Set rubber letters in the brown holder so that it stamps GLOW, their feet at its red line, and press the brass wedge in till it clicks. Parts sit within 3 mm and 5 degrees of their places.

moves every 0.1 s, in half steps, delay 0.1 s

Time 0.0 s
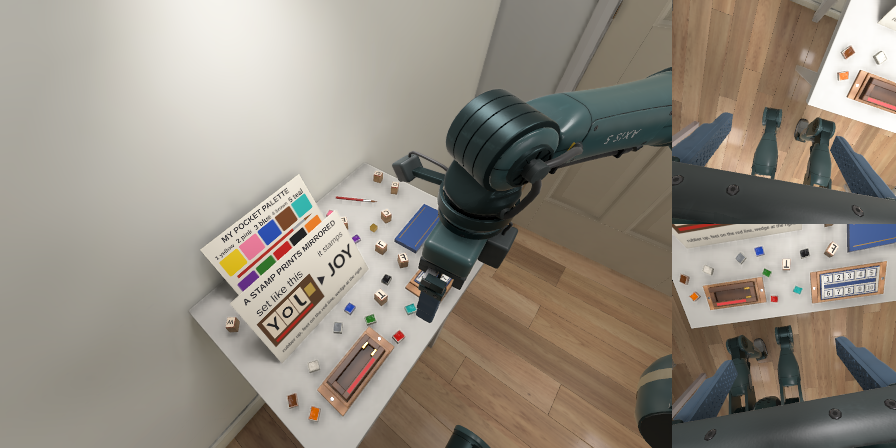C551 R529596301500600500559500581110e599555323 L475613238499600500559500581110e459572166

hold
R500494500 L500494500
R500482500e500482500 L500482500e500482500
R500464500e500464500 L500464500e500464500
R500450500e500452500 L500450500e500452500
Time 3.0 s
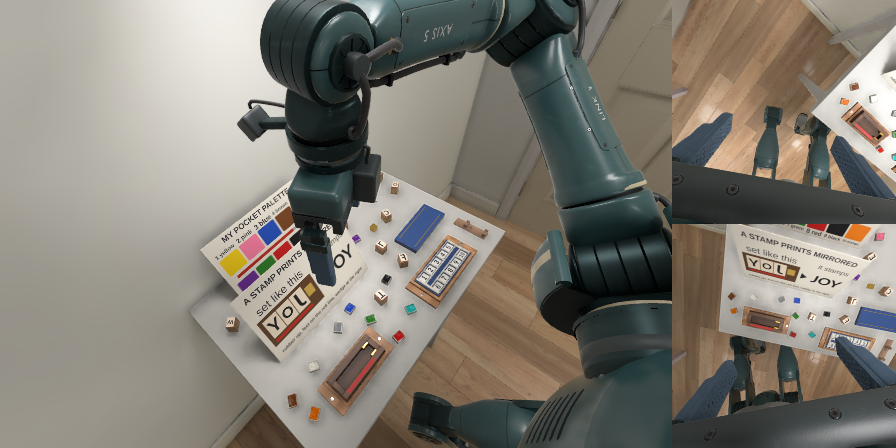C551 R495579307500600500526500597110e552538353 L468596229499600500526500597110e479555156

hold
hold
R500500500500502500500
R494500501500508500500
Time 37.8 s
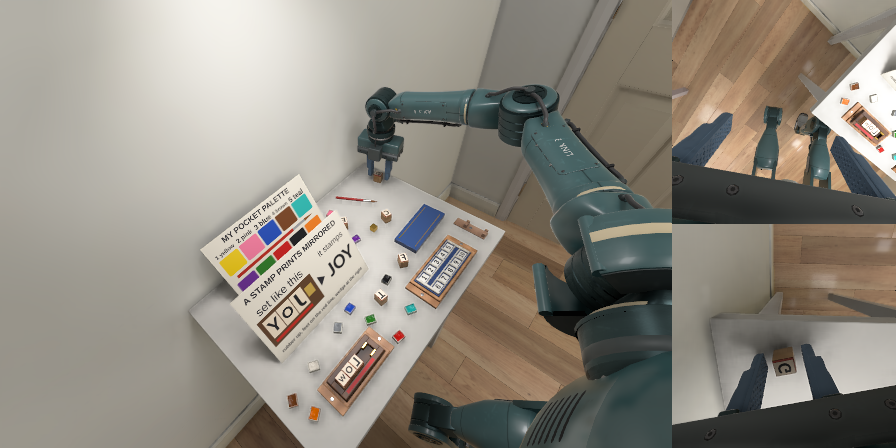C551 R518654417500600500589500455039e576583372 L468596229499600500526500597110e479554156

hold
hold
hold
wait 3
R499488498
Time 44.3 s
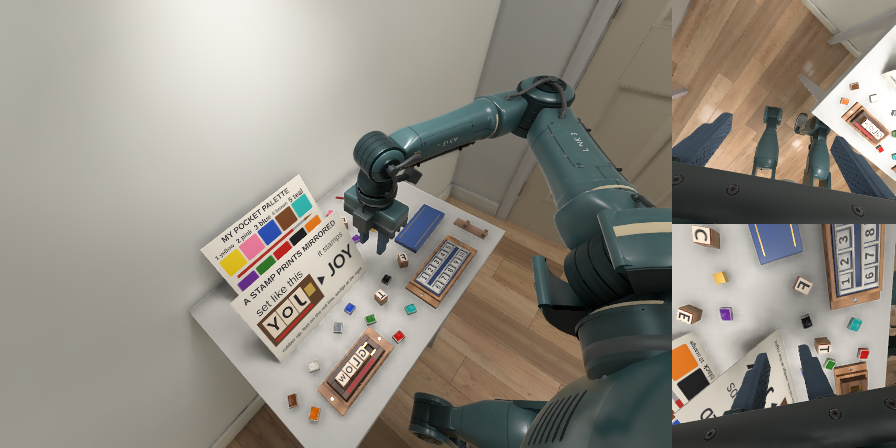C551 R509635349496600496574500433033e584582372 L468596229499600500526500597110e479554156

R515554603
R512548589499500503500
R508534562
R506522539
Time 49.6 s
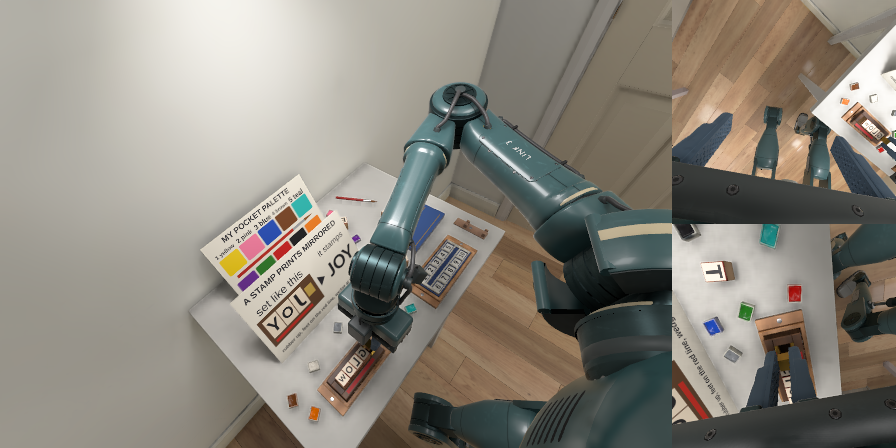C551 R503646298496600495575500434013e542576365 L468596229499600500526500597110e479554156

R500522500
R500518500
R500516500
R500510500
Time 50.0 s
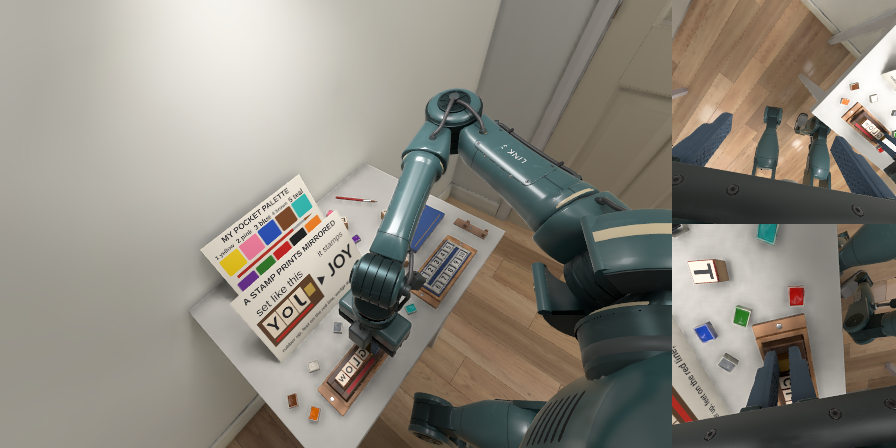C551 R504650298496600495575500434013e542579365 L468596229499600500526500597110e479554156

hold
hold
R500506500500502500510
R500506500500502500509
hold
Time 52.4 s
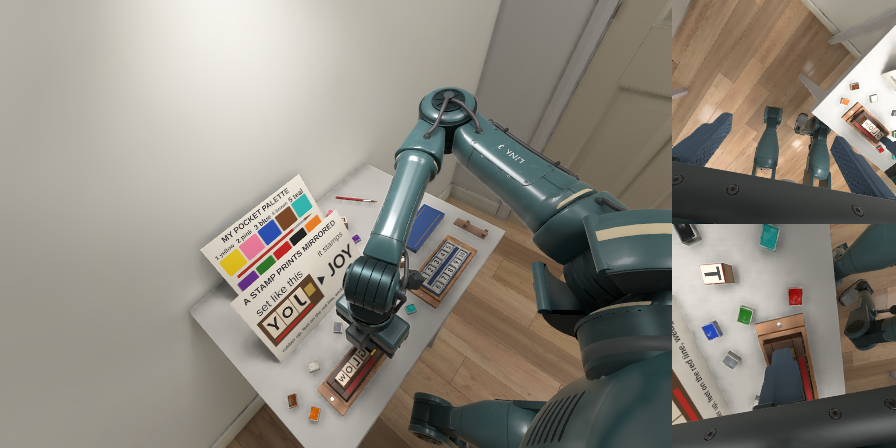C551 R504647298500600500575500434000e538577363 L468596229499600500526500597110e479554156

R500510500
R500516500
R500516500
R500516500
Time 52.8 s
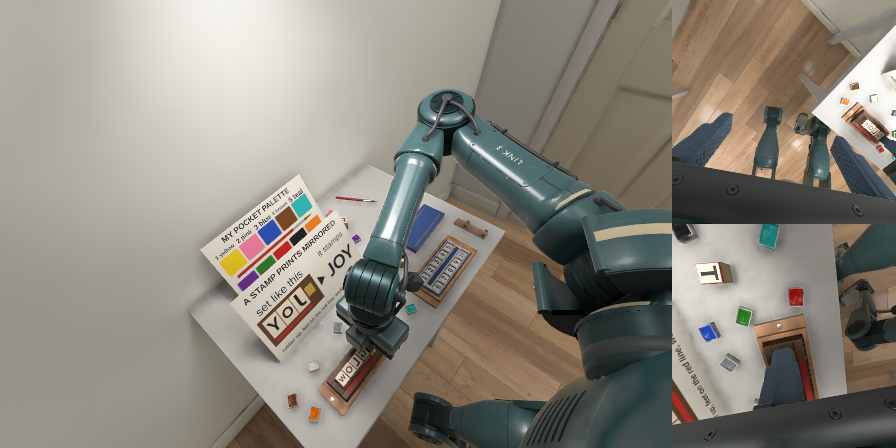C551 R503649298499600500575500434000e538578363 L468596229499600500526500597110e479554156

R500522500e494502496
R500528500499500498500
R500532500
R500534500
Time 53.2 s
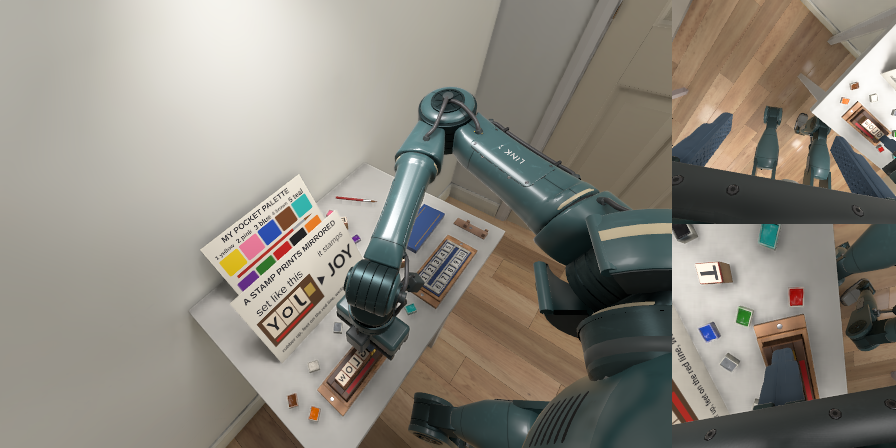C551 R503649298499600500575501434000e538577363 L468596229499600500526500597110e479554156

R500536500
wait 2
R500522500
R500506500499500498510
R499478498499500498507
R497452499500500500517
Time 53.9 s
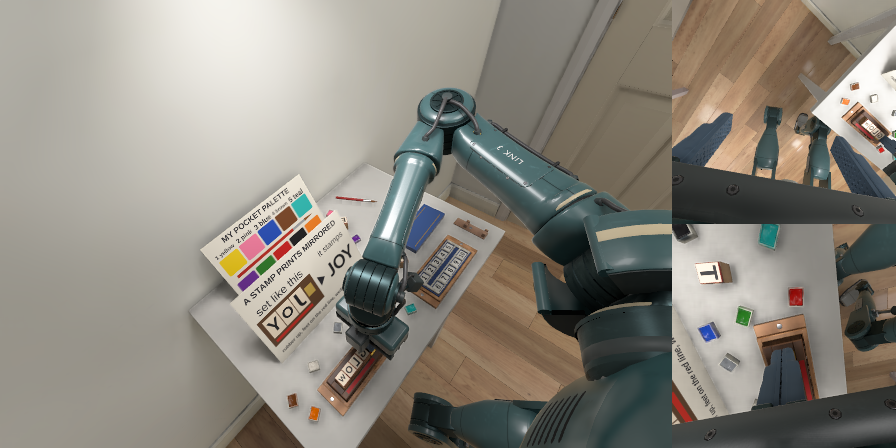C551 R504649298500600500575500434004e538577363 L468597229499600500526500597110e479555156

R496442495
R494452492500500500524
R491460491
R492464493500500500520
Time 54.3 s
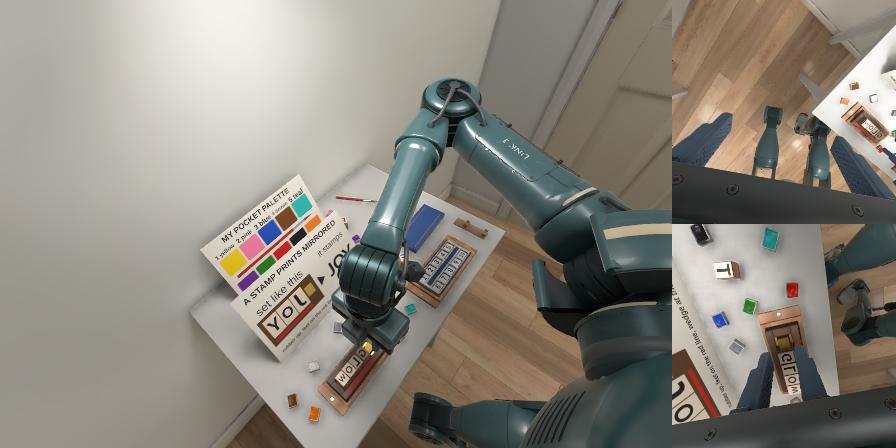C551 R502638297500600500575500434030e538573362 L468596229499600500526500597110e479554156

R492464493
R491464491500500500520
R491464491
R491466491500500500516e493476490
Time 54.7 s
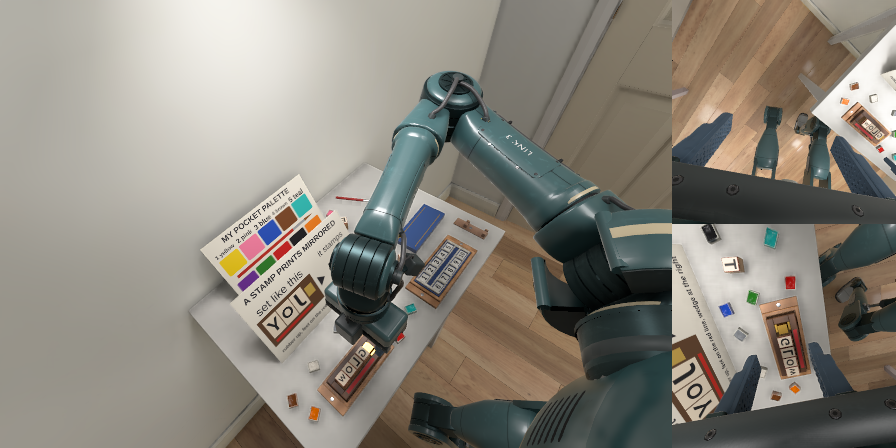C551 R501629295500600500575500434060e536569361 L468596229499600500526500597110e479554156

R492470493
R495474494
R498484496
hold
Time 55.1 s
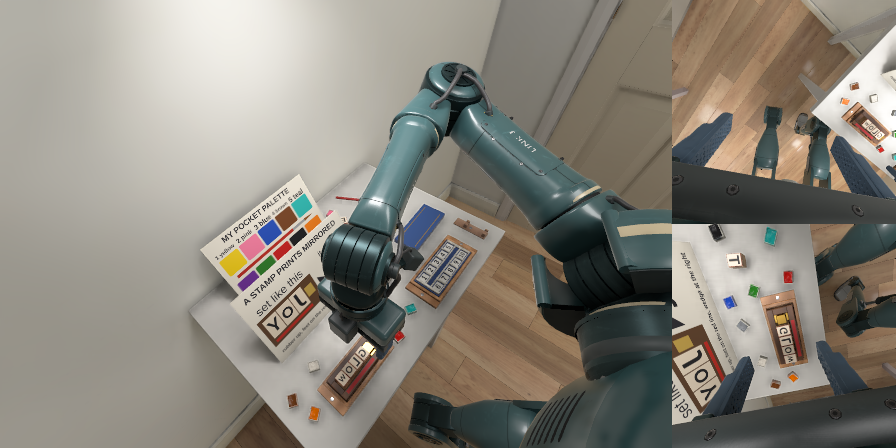C551 R499624294500600500575500433070e535565359 L468596229499600500526500597110e479554156

hold
hold
hold
hold
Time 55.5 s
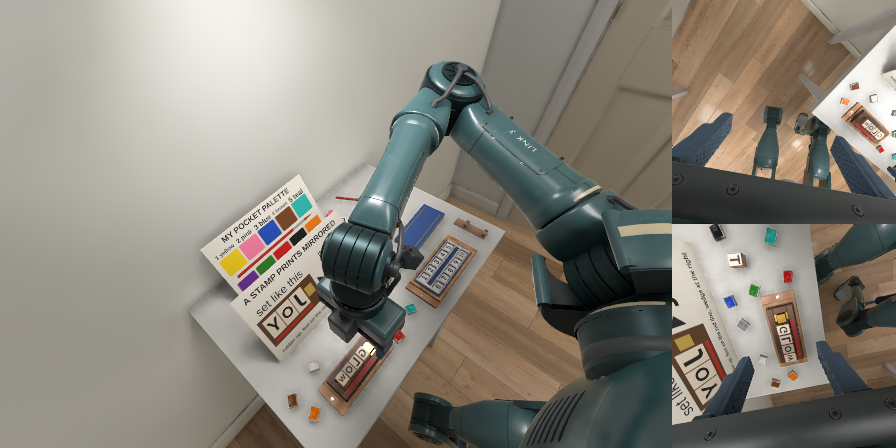C551 R499624294500600500575500433070e536565359 L468596229499600500526500597110e479554156

hold
hold
hold
hold
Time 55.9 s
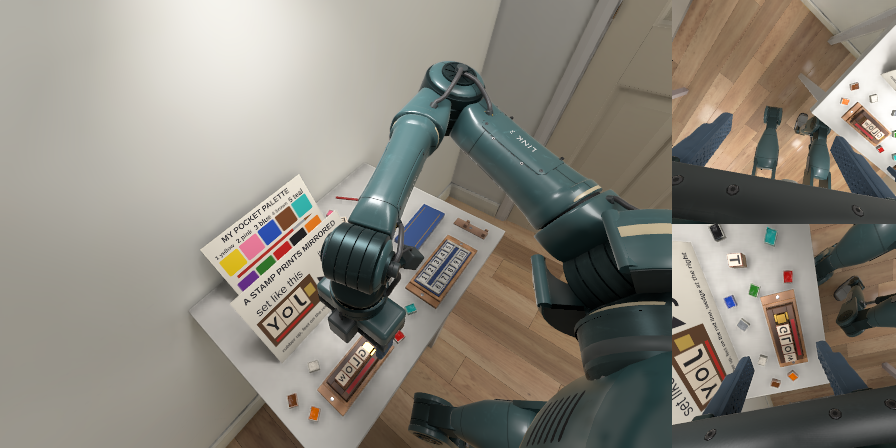C551 R499624294500600500575500433070e535565359 L468596229499600500526500597110e479554156

done
